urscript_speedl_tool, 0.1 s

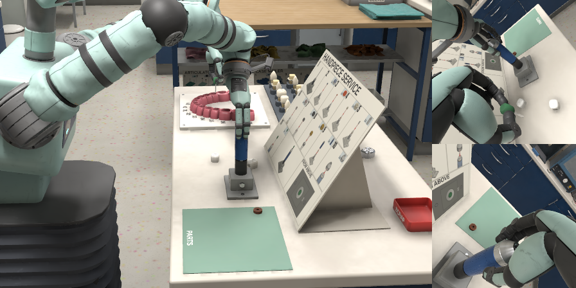R 56 498 1204, 0 100 0, -1 0 -100, 34, tips 12 16 104, 20 63 106, 5 63 106. L 2 458 1413, 0 100 0, -40 0 92, 4, tips 15 -27 90, 16 -48 92, 5 -38 54. Base. Camera 642, 0 40 91, 100 0 0

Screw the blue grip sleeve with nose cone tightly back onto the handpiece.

speedl(in_tool([0.002, 0.001, 0.006, 0.03, 0.06, -2.15]), a=5) # right
rq_move(145) # right
set_thumb([0.000, 0.000, 0.000]) # right
set_index([0.000, 0.000, 0.000]) # right
set_middle([0.000, 0.000, 0.000]) # right
speedl(in_tool([0.000, 0.000, 0.000, 0.00, 0.00, 0.00]), a=5) # left
rq_move(255) # left
set_thumb([0.000, 0.000, 0.000]) # left
set_index([0.000, 0.000, 0.000]) # left
set_middle([0.000, 0.000, 0.000]) # left
set_base([0.000, 0.000, 0.00])
